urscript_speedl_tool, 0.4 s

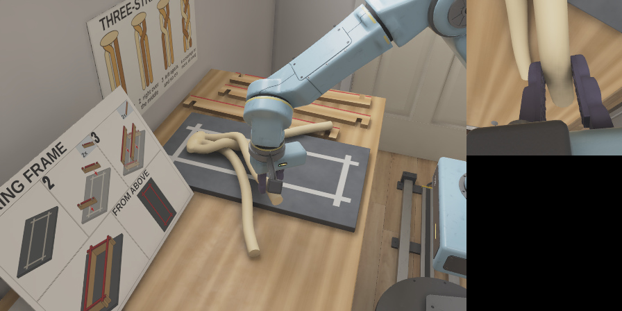R 65 580 640, 1 100 1, 95 -1 31, 23. Base. Camera 687, 0 62 79, 100 0 0

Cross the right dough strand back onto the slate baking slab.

speedl(in_tool([-0.030, -0.011, 0.185, 0.00, -0.02, 0.02]), a=5)
rq_move(181)
set_base([0.000, 0.000, 0.000])
